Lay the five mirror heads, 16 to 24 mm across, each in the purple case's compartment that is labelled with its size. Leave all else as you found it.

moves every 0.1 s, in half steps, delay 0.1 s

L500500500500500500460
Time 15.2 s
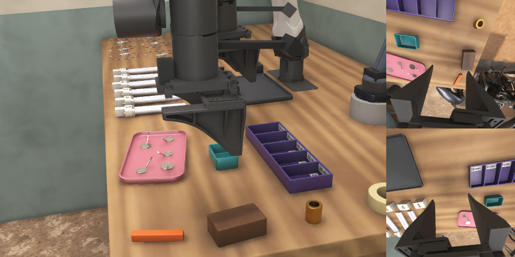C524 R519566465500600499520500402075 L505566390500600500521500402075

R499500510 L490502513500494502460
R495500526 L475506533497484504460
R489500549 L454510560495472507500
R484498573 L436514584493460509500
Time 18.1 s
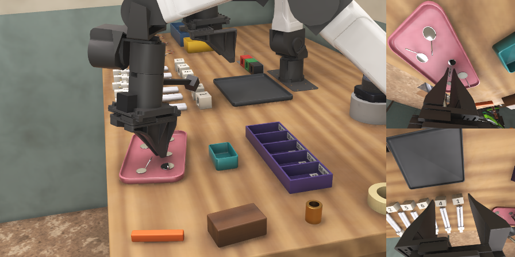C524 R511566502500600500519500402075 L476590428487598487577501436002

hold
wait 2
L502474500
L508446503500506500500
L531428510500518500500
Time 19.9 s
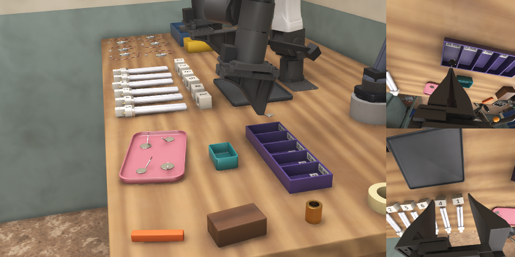C524 R511566502500600500519500402075 L524581445482598496526501403001

hold
L500504500
hold
hold
L500518502500500500509
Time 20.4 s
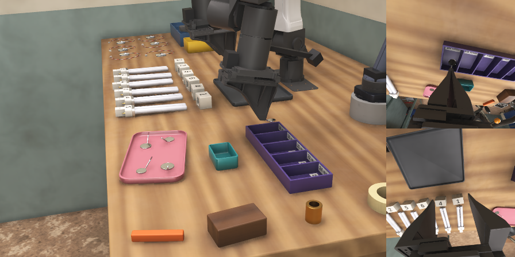C524 R511566502500600500519500402075 L524582446482598496526501403001

L500534502500500498500
L500540502
L502534502500498498500
L500526502
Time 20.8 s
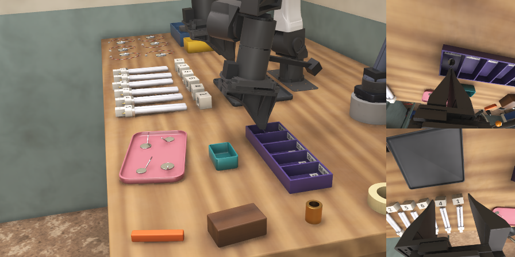C524 R511566502500600500519500402075 L524588446482598496526501404003

L500520502
hold
L502506498498500498500
hold
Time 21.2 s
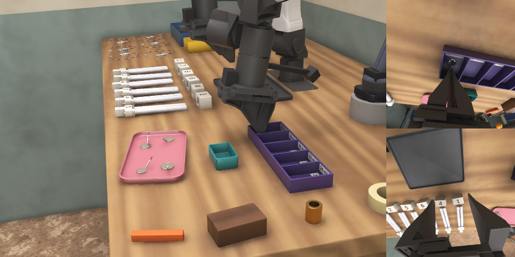C524 R511566502500600500519500402075 L523590446482598496526501404002

hold
L504502499500500498512
hold
hold
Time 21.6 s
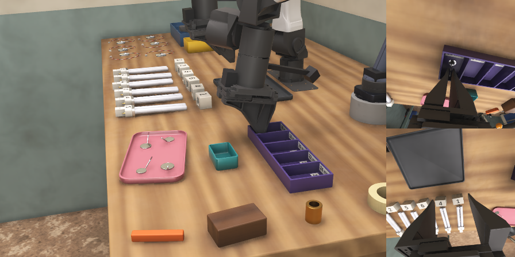C524 R511566502500600500519500402075 L523590446483598496526501404014

hold
L502500498
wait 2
L502476498500498500500
L498450500500494500500
L474426499502476500500
L444422497504458503514
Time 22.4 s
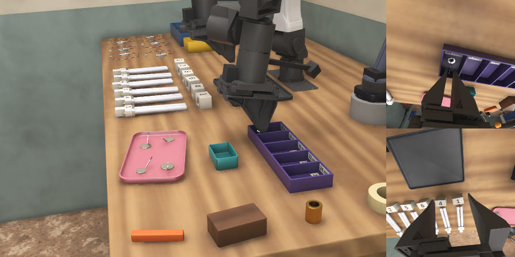C524 R511566502500600500519500402075 L523585446483598496529501404014

L410444492505444505500
L388474489504442503500
L372496489504440503500
L368502489505440505500
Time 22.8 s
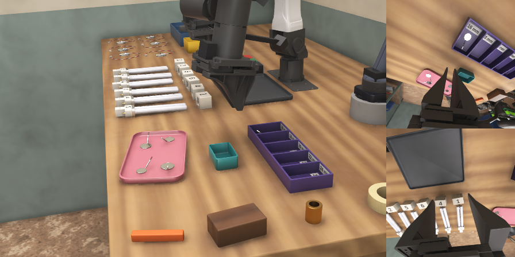C524 R511566502500600500519500402075 L506575445483598493560505420028

L377506488505442505500
L389510487504448503500
L412520490502456500500
L437530492502466500500
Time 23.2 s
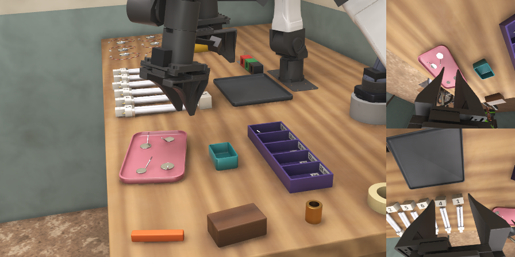C524 R511566502500600500519500402075 L481577444484598490586509449028

L460534495502478500500
L480530495
L492520497500496502500
L498512500
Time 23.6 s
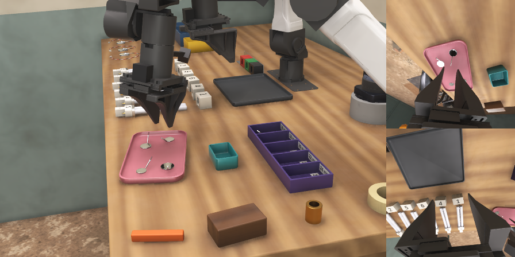C524 R511566502500600500519500402075 L476583443484598489590510458028

hold
hold
L498498500
hold
L498500500500500500491
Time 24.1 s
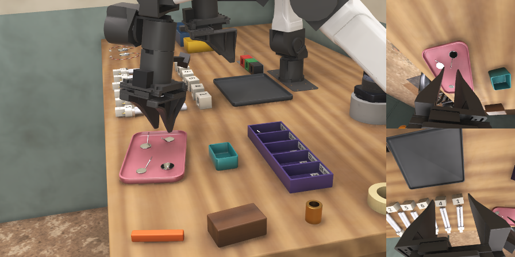C524 R511566502500600500519500402075 L476583443484598489590510458028

L498510500
L500522500500502500500
L500526500498502502500
L500524500
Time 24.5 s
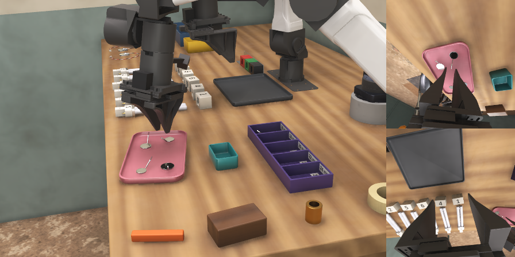C524 R511566502500600500519500402075 L476586443484598489590510457019

L498516500500502502500
L498510500
hold
hold
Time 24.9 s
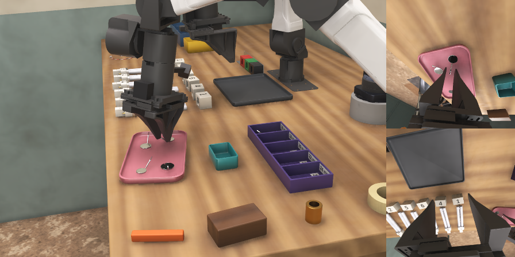C524 R511566502500600500519500402075 L476589443483598489590510457019

hold
L500498502500500500481
hold
L500500500
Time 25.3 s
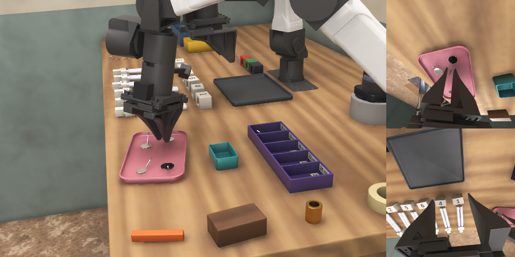C524 R511566502500600500519500402075 L476589443483598488589510457002

hold
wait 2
L500474500500504500500
L506446497500508500500
L534428488500526498500
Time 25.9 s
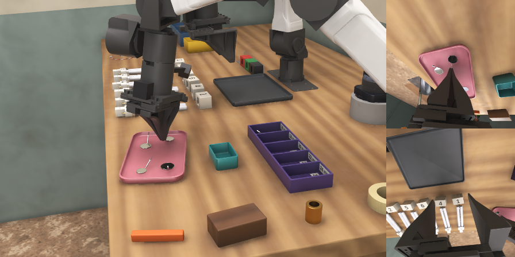C524 R511566502500600500519500402075 L476586443483598489589511455001

L570426477500544498500
L601448467500558498500
L622476460500562498500
L633494455500562498500
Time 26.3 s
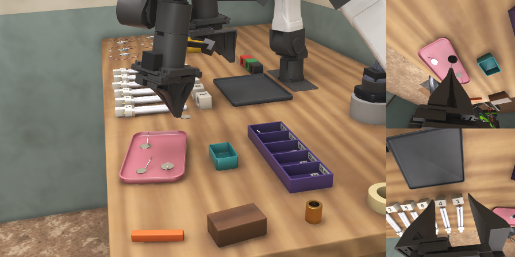C524 R511566502500600500519500402075 L492575437481598495569510428001

L633500455500560498500
L629502456500558500500
L620506459500554500500
L601514467500546498500
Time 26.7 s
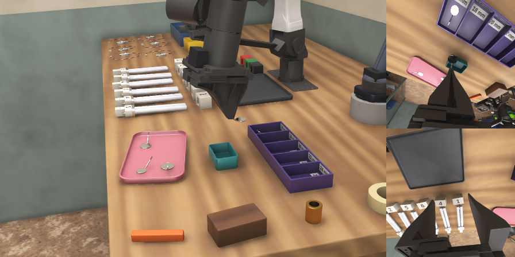C524 R511566502500600500519500402075 L513575430481598501542509410001

L580524474500538498500
L550530484500524500500
L527530492500512500500
L510520497
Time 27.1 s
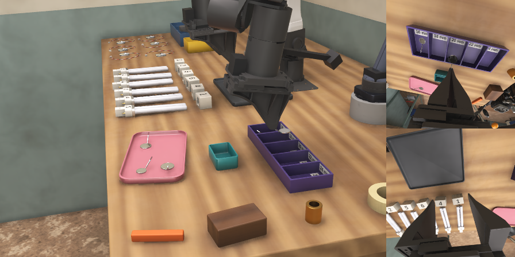C524 R511566502500600500519500402075 L527580425482598505521509403001

L502512500
hold
hold
hold
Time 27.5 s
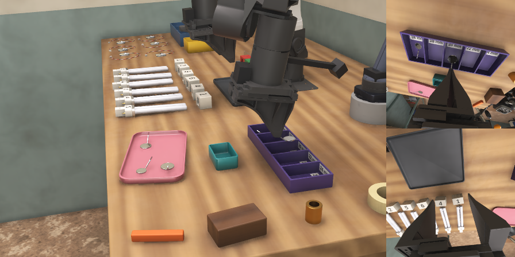C524 R511566502500600500519500402075 L527581425482598505521509403001

L504518503502502498500
L505532505503504496500
L505538507
L501532504
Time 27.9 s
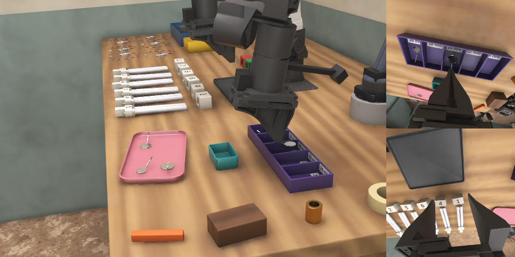C524 R511566502500600500519500402075 L528587425484599506520509402001

L502524502500502500500
L502518502
hold
hold
